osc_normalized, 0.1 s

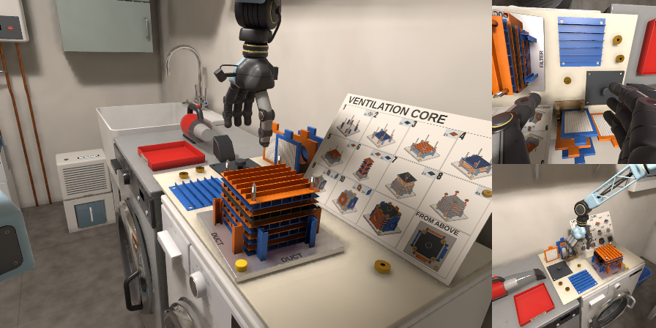R 717 -2 192, 5 8 -100, 37 92 9, 122, tips 0 -74 176, 30 71 179, 0 72 178, -30 71 178. Base. Camera 92 -519 402, 71 60 -36, 65 -76 3

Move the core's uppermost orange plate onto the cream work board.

[-0.087, -0.100, 0.050, -0.013, 0.012, -0.005, -0.61, 0.000, 0.000, 0.000, 0.000, 0.000, 0.000, 0.000, 0.000, 0.000, 0.000, 0.000, 0.000, 0.000, 0.000, 0.000]
